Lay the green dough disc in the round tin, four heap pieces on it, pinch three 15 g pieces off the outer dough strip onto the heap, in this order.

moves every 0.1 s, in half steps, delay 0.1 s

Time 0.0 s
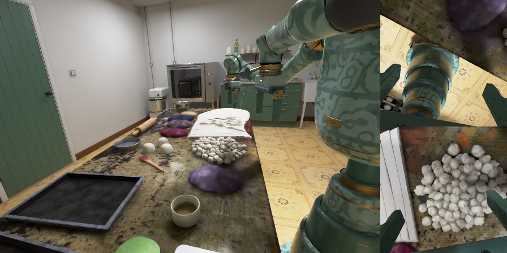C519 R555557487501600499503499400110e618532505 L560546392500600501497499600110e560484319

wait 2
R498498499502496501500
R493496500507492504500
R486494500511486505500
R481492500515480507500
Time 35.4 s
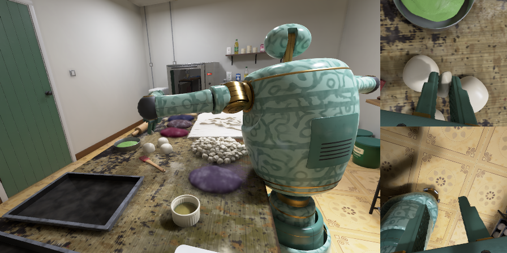C519 R670585531500600499597500523040e727538486 L433591499469593519550500586016e461539417

L388496524508500517500
L390498525508500517500
L392500525511500516500
L397508525511502516500
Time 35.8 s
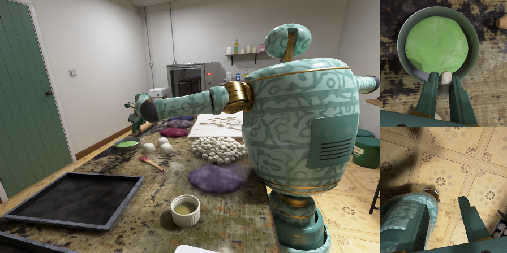C519 R670585531500600499597500523040e727538486 L409591504459588524550500586016e462544424

L415530522
L438554520501500506500
L458564518e514526556
L472564515
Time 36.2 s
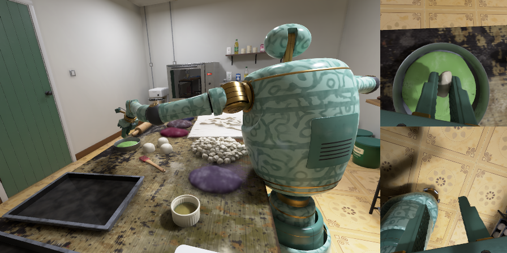C519 R670585531500600499597500523040e727538486 L394601509455586526551500586016e464550437

L485552509
L492542505501500503526
L496522502
L500510500
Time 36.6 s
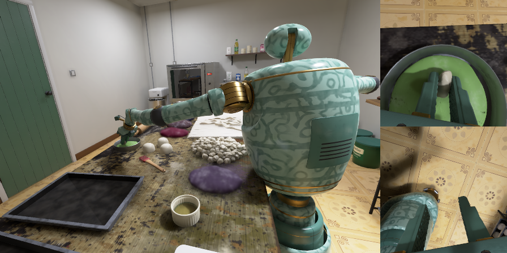C519 R670585531500600500597500523040e727538486 L392610510454585526550500586041e466554443

hold
hold
hold
L509472496
L521440489
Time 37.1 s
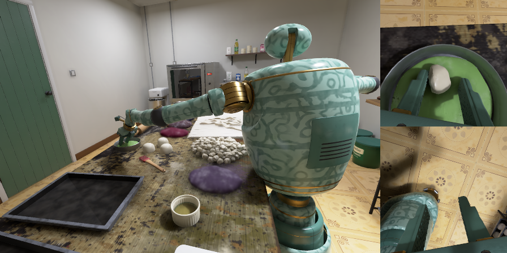C519 R670585531500600499597500523040e727538486 L392609510454585527551501586041e466553441

L534420479
L549420474
L567436472498502496500
L583458474495504492500
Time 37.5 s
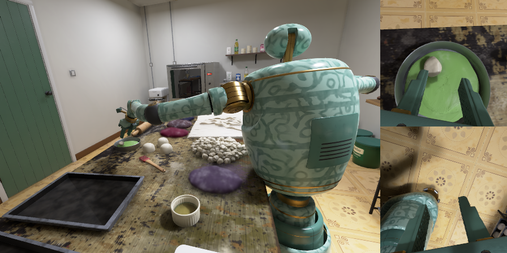C519 R670585531500600499597500523040e727538486 L403592505454585527551501586042e462545426

L598480476493504489500
L605496479491506487500
L609504481490508486500
L609504481490508486500
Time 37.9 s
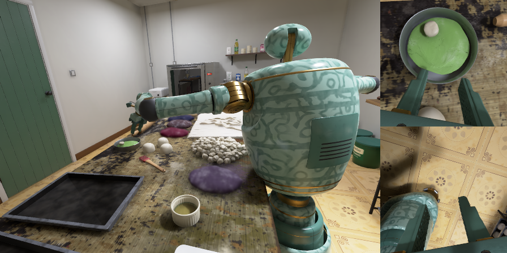C519 R670585531500600499597500523040e727538486 L422590501461589524554501584042e461538416

L612506480490506486500
L610506479489506484500
L610504479489508484500
L612504480490508486500
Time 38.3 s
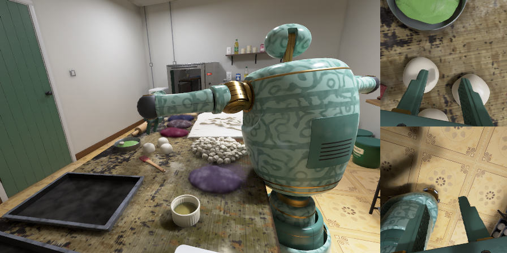C519 R670585531500600499597500523040e727538486 L446591497471594519559502581042e462536413

L612504480490506486500
L610504479490506486500
L610504479490506486500
L613504479490508486500
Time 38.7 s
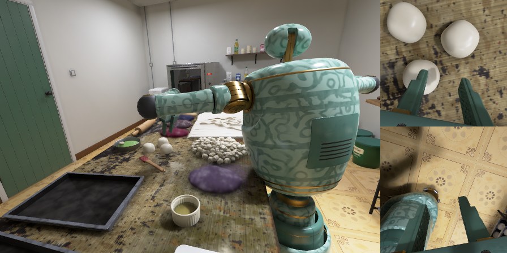C519 R670585531500600499597500523040e727538486 L470592492480597513563502578042e461538415

L612504480490508486500
L612502480490506486500e499520539
L612504480491506485500
L612502480490508486500
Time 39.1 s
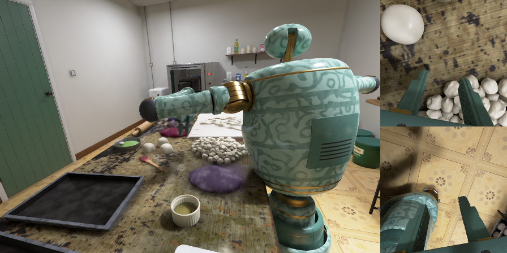C519 R670585531500600499597500523040e727538486 L494593488490599507567501574042e461542423

L613502479490508486500
L602502481491506487500
L562502487494504491500
hold
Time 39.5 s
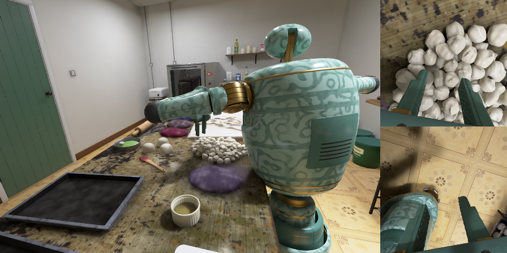C519 R670585531500600499597500523040e727538486 L516593484499600500571500570042e463548435

L504500498
hold
L503504499
L503528499
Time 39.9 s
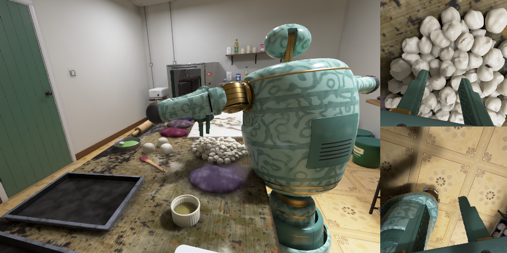C519 R670585531500600499597500523040e727538486 L517593484500600500571500570042e463548435

L503552499
L503554499
L503546499
L501540498
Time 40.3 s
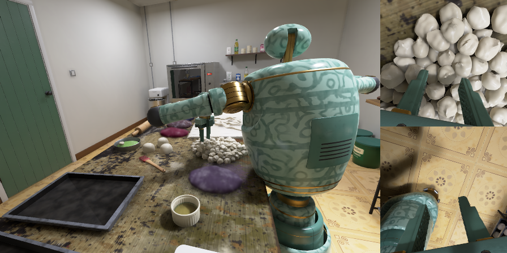C519 R670585531500600499597500523040e727538486 L518604484500600500571500570042e464553435

L501536498
L500522500
L498512499500500500474
hold
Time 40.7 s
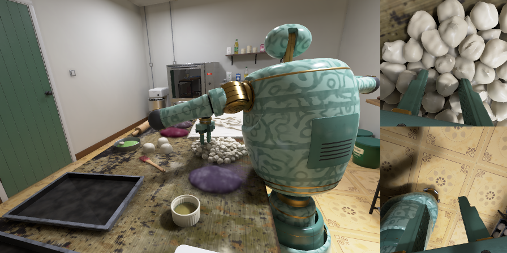C519 R670585531500600500597500523040e727538486 L518609484500600500571500570041e465555434

hold
L499506497500500500494
L499502497
L498484499
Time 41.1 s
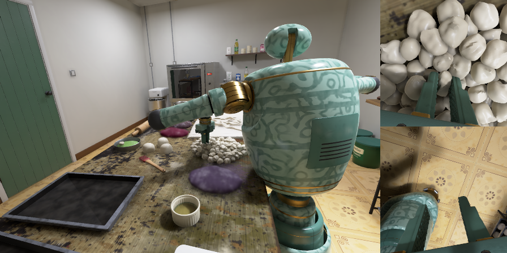C519 R670585531500600499597500523040e727538486 L518609484500600501571499570016e465555433

L500462500
L500448500499500502492
L501444498
L500450500500498500505
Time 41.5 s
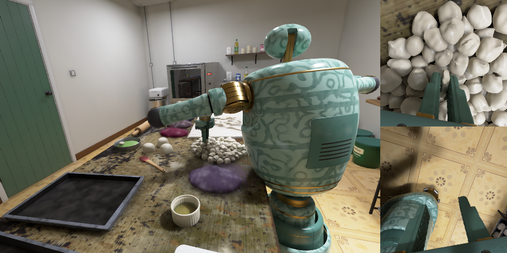C519 R670585531500600499597500523040e727538486 L518600484500600500572500570010e464550435

L500472500
L500492500498500499497
hold
hold
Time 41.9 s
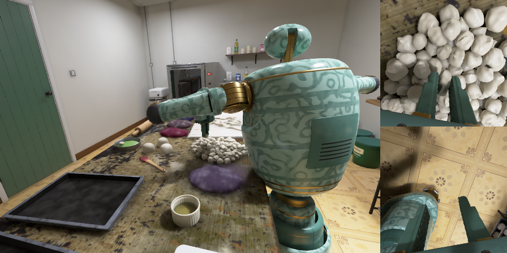C519 R670585531500600499597500523040e727538486 L518595484500600500571500570015e464549436

L500486500
L500476500
L500482500
hold
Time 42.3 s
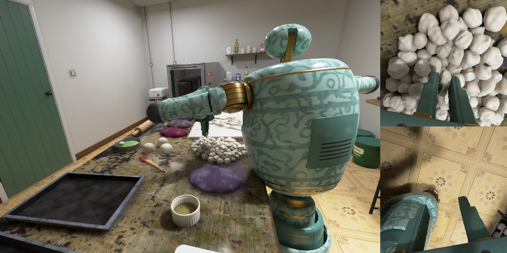C519 R670585531500600499597500523040e727538486 L518592484500600500571500570015e463547437

hold
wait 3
L499500497
hold
hold
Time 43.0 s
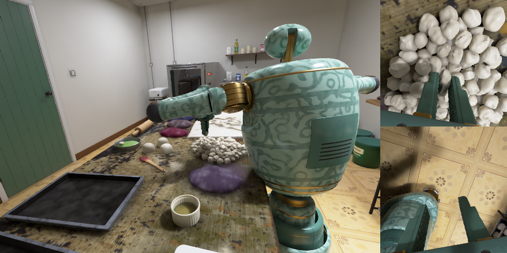C519 R670585531500600499597500523040e727538486 L518592484500600500571500570014e463547436

hold
L453498511504498505500
L405498523508494510500
L388498524509492513500
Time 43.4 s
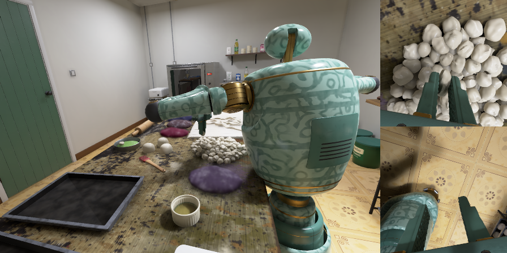C519 R670585531500600499597500523040e727538486 L508592487497600503570500572014e462545430

L388498524509494513500
L387498526509494513500
L389498527509492513500
L389496527509492513500
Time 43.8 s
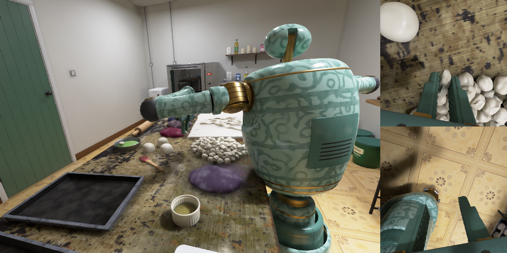C519 R670585531500600499597500523040e727538486 L483592492488599508565501576014e461541421

L387498526509494513500
L389498527510494514500
L390496525510494514500
L390496525509492513500
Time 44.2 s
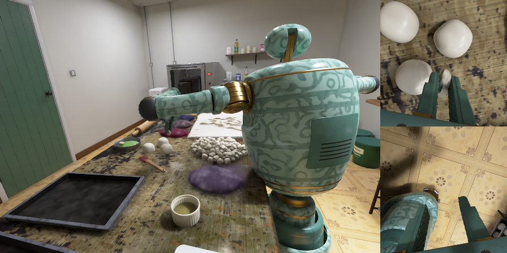C519 R670585531500600499597500523040e727538486 L459592498479597514561502579014e461539418

L389496527509492513500
L389498527510494514500
L389498527510494514500
L389496527510492514500
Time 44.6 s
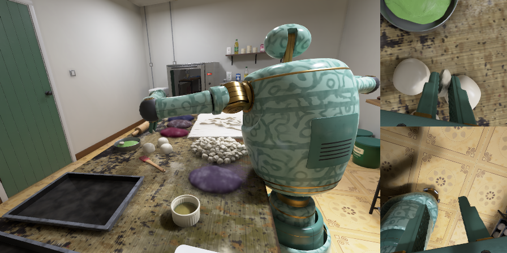C519 R670585531500600500597500523040e727538486 L434591504470593519557502582014e461542422

L390496528511492512500
L391498526510492514500
L396504527512492515500
L412526527
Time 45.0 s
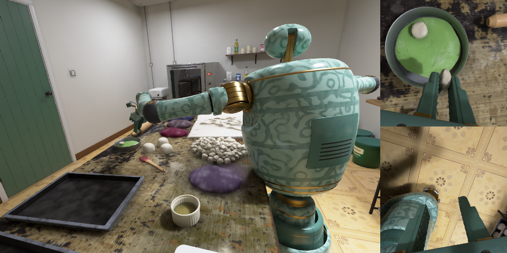C519 R670585531500600500597500523040e727538486 L410591510461589523551500586014e462547431

L433548524
L454562521
L469566516
L484556511
